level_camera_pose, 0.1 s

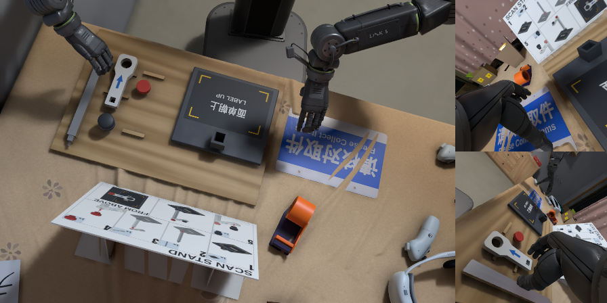R -239 1048 567, -4 99 -14, 90 -2 -44, 42, tips 13 12 105, 18 66 106, 3 67 105, -10 67 102, -23 69 92. L 287 1046 448, 0 100 0, 8 0 100, 81, tips 13 10 103, 18 -89 104, 3 -90 105, -11 -90 102, -24 -88 86. Base. Camera 1164, 9 95 30, 100 -9 0
R440762392496599486590498456042t500500500i500500500m500500500r500500500l500500500 L572762362500600500508500600081t500500500i500500500m500500500r500500500l500500500 B500500500

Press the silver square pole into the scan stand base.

R437764387495599485593499464042
